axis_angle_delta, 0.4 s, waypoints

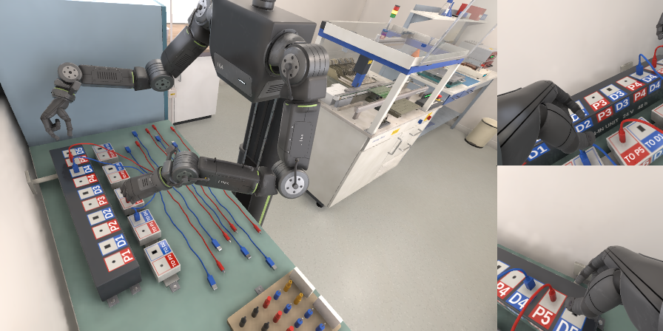R 576 -261 164, -11 55 -83, 99 10 -7, 13, tips 12 22 105, 13 57 105, 5 37 62, -8 34 55, -18 33 50. L 470 61 143, 10 -46 -88, -98 10 -16, 12, tips 12 -22 104, 13 -57 105, 5 -36 62, -9 -34 56, -18 -33 50. Base. Camera 611 612 743, -56 -53 -64, -77 61 18

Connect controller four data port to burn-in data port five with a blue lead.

right position: -5.2 -3.3 -0.9; rotation: -0.98 -0.18 -0.06 29.3; gripper: 1.3; thumb: 0.0 0.0 0.0; index: 0.0 0.0 0.0; middle: 0.0 0.0 0.1; ring: 0.0 0.0 0.0; little: 0.0 0.0 0.0
left position: -3.5 10.4 0.2; rotation: 0.85 -0.51 0.07 25.2; gripper: 1.3; thumb: 0.0 0.0 0.0; index: 0.0 0.0 0.0; middle: 0.0 0.0 0.0; ring: 0.0 0.0 0.0; little: 0.0 0.0 0.0
